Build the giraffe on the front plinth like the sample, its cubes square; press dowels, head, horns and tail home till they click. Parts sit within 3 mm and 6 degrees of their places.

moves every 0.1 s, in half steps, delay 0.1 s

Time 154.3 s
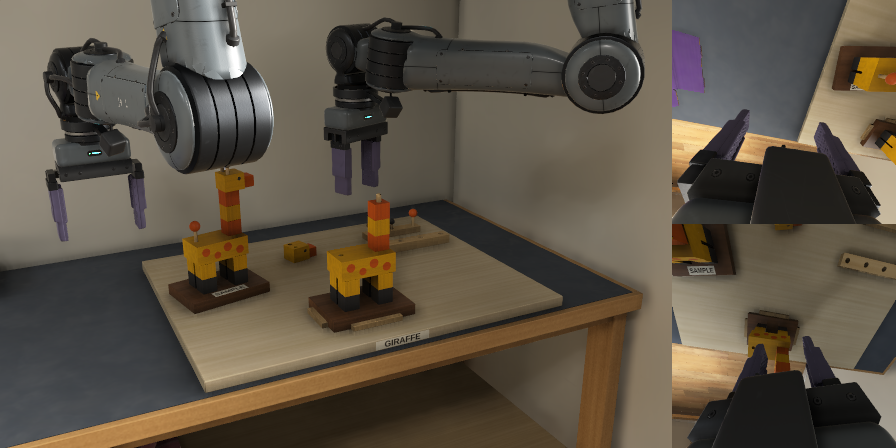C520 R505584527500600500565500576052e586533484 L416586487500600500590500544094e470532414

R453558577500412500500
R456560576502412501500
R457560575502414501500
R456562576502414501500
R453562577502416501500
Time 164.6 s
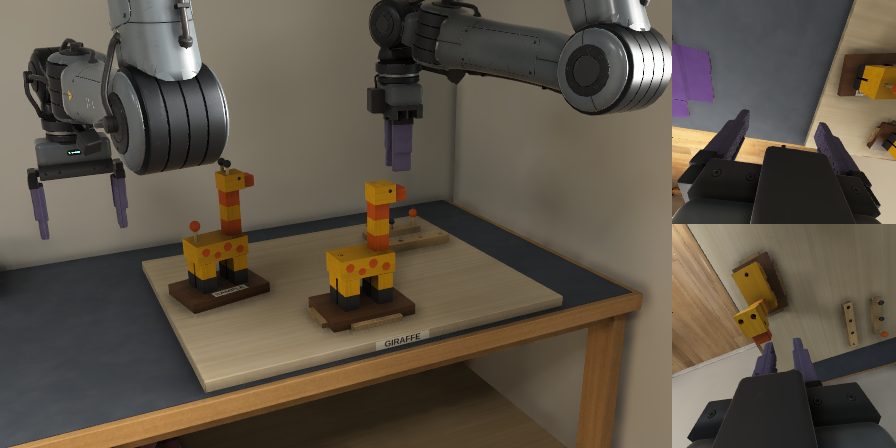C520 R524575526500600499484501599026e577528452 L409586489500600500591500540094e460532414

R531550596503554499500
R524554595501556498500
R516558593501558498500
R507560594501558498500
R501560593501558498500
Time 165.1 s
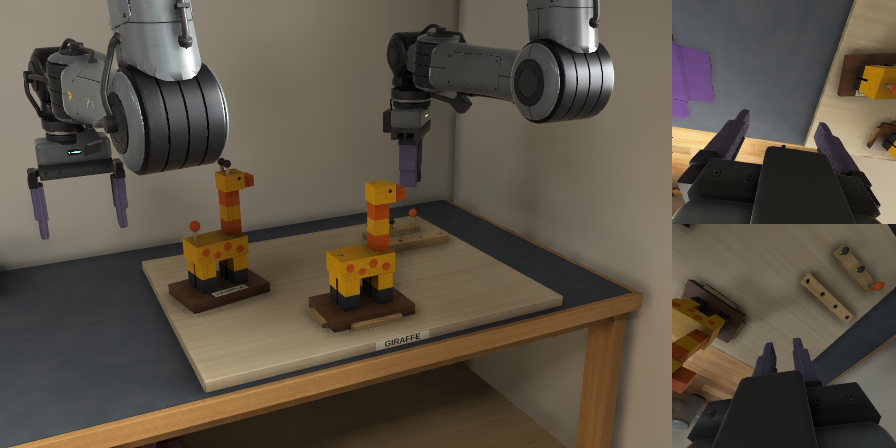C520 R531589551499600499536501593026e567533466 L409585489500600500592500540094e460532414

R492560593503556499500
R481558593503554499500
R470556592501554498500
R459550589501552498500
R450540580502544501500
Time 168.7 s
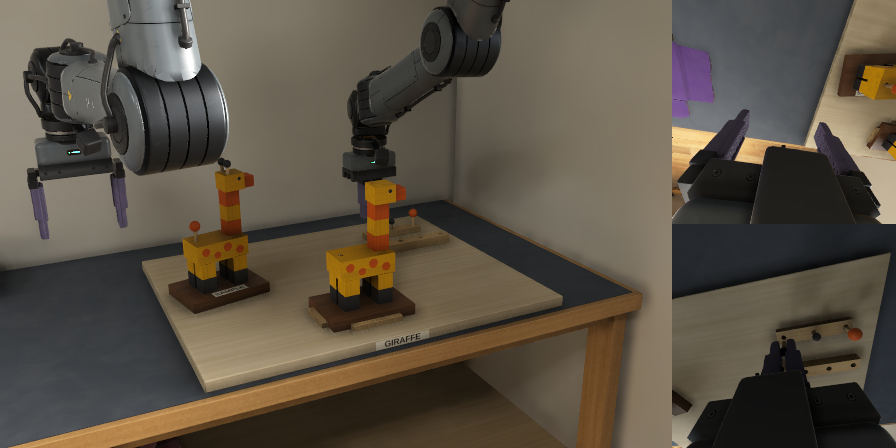C520 R515615590500600500591500540010e544525513 L409585489500600500591500540094e460532414

R533452458
R543452436
R544446424
R541442416
R536440413
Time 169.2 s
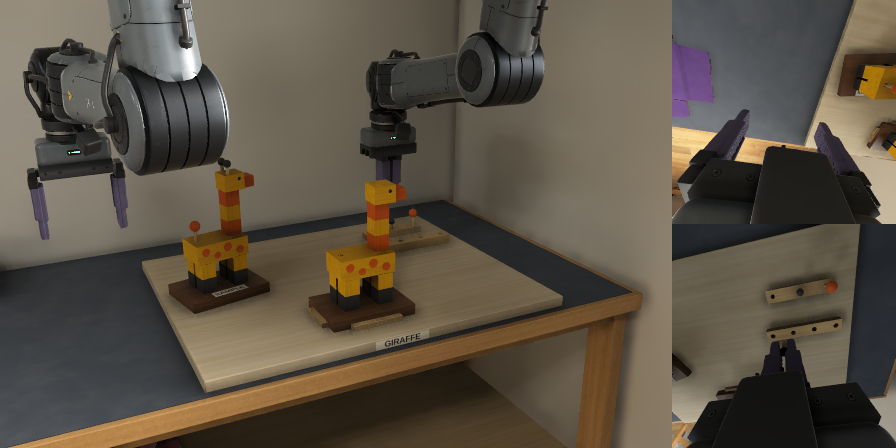C520 R524600575500600500591500541010e554533494 L409586489500600500591500540094e460532414

R528440412
R521442408
R513444405
R504444405
R495446405e556484442
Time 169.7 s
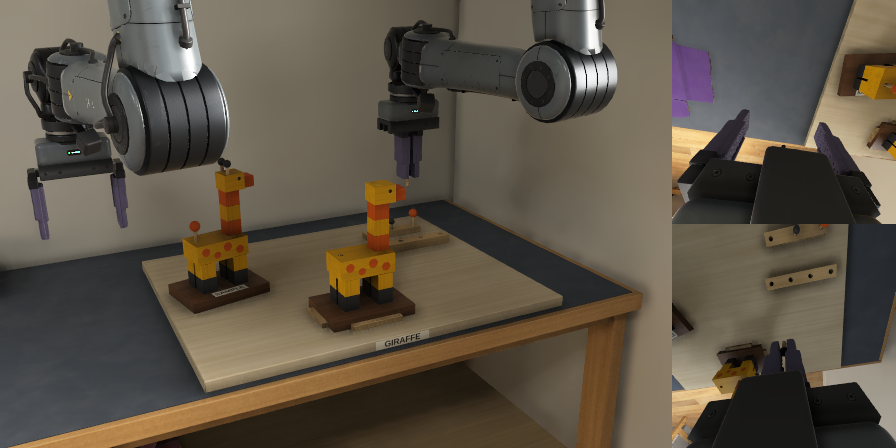C520 R530584550500600500591500541010e570534472 L409586489500600500592500540094e460532414

R487448404e556480451
R477454403e560480471
R464460406e559484492
R450468413e547490513
R441476424e527496528
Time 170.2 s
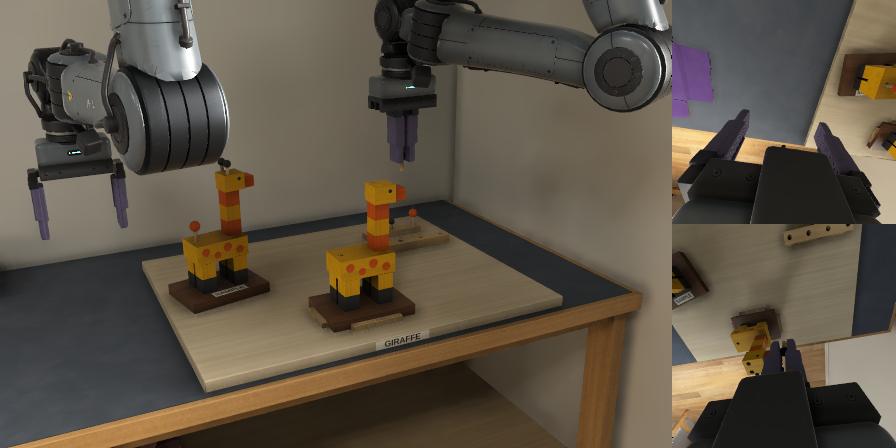C520 R523571524500600500591500541010e587529463 L409586489500600500591500540094e460532414

R446486442e508502530
R458496463
R474500481
hold
hold
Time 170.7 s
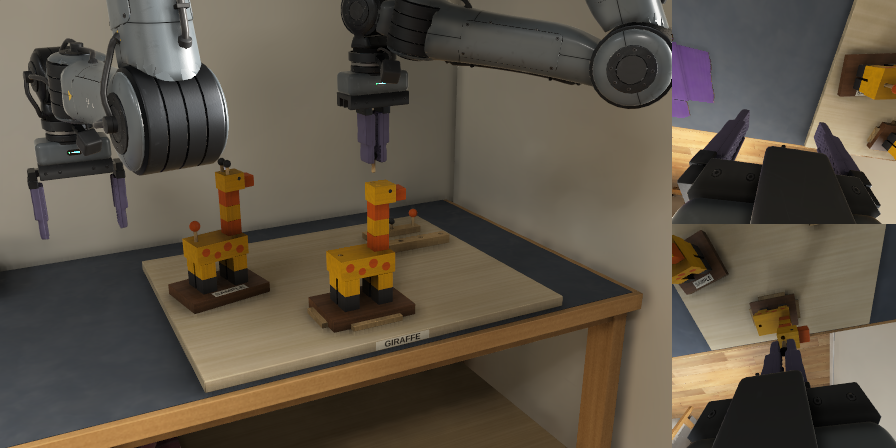C520 R512568513500600500591500541010e590529470 L409586489500600500592500540094e460532414

hold
hold
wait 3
R500512500499500502500
R501524498
R501522498
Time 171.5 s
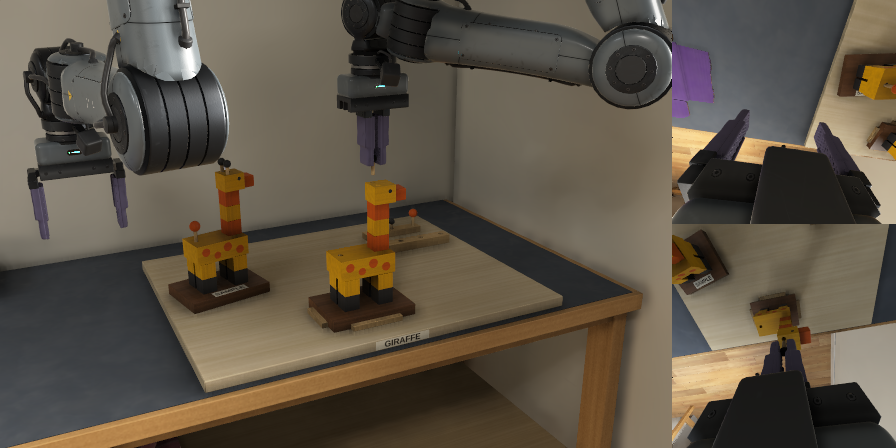C520 R512570513499600499591501540010e590529469 L409586489500600500592500540094e460532414

R500516500
R499510502497500497500
R498508499495500491500
R498508499
hold
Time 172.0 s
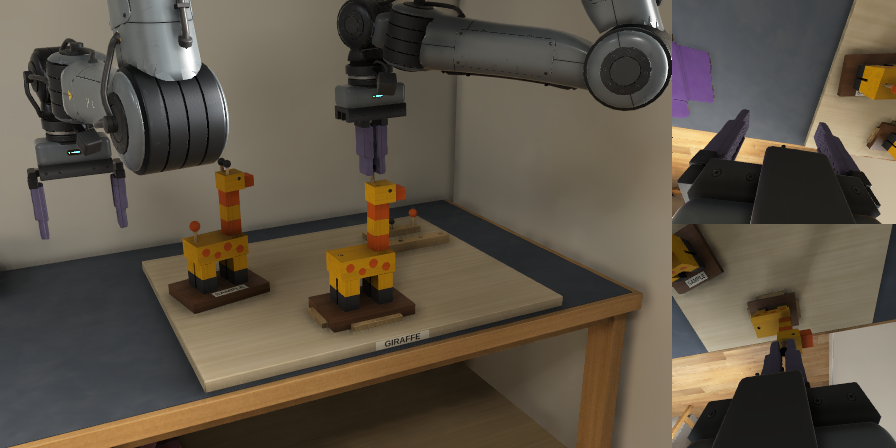C520 R512573513502600497592499540010e588529469 L409586489500600500591500540094e460532414

hold
hold
R500508500499500497500
R500510500497500497500
R501516498495500496500
R502520496495500496500
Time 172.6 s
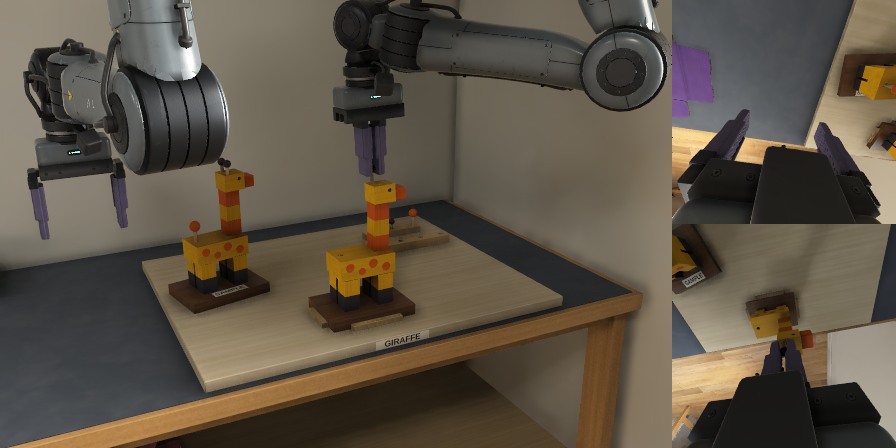C520 R512573513504600497591497540010e587530470 L409586489500600500591500540094e460532414

R502518496
hold
R501512498498500499500
hold
hold
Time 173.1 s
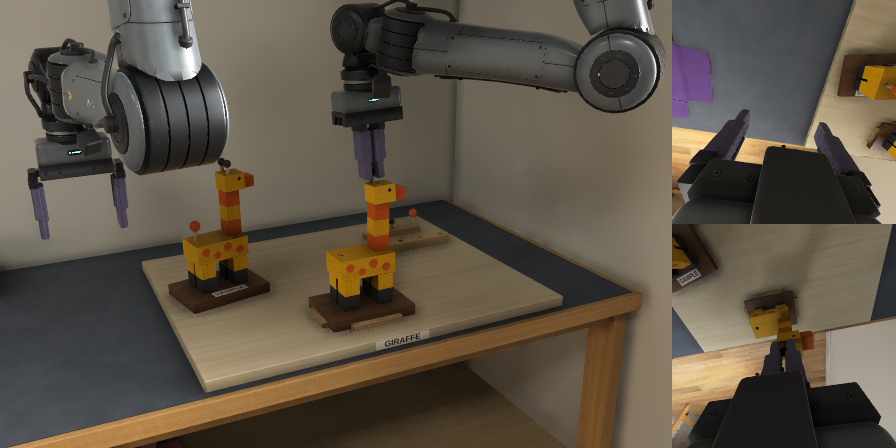C520 R512575513506600495591496541010e586530470 L409586489500600500592500540094e460532414

hold
R502506496503500503500
R502500496506500505512
R501500498505500504500
hold
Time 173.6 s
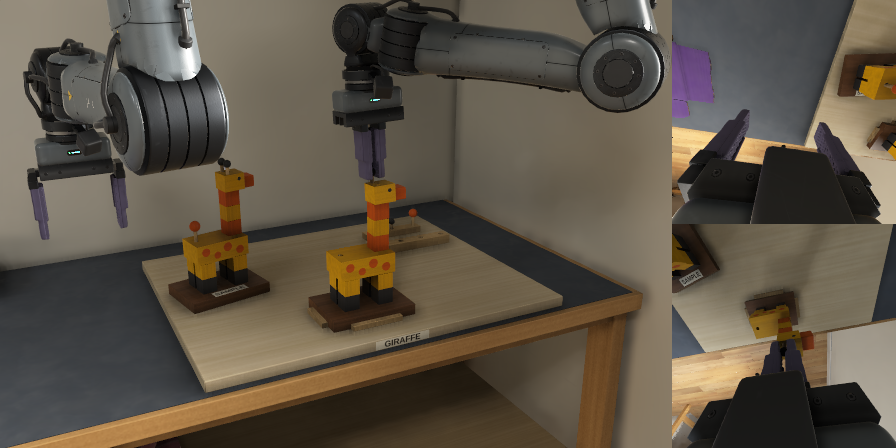C520 R512575513505600497591497540010e587530470 L409586489500600500592500540094e460532414

hold
hold
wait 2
Re490500480
Re482500467
Re480500467
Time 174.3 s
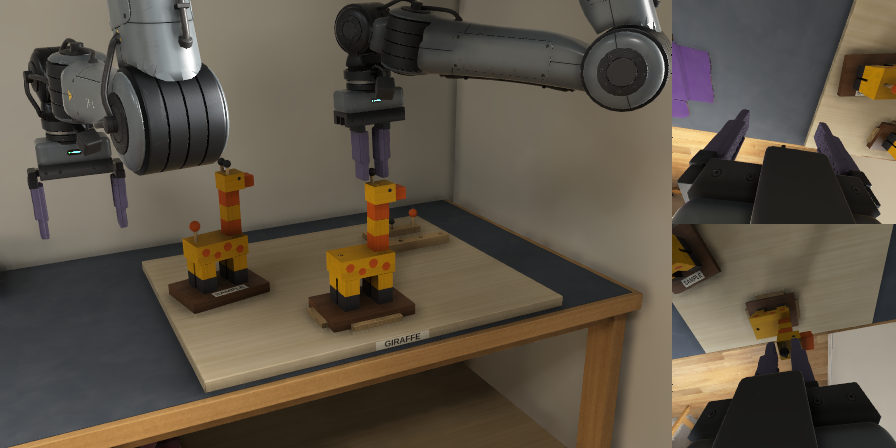C520 R512575513504600497591498541022e587530468 L409585489500600500592500540094e460532414

R500498500500500500504e480500471
R500480500e484500482
R502462501e490502493
R509464509e493500497
R522476519e497500492
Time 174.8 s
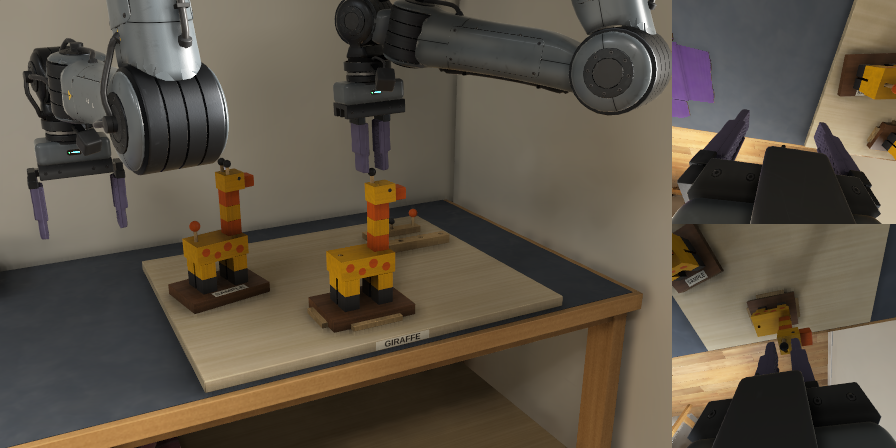C520 R512570513503600497591498540022e582530462 L409586489500600500592500540094e460532414

R541496539e496498485
R557516562
R559532576502500501500
R556544583
R550552587502500501500
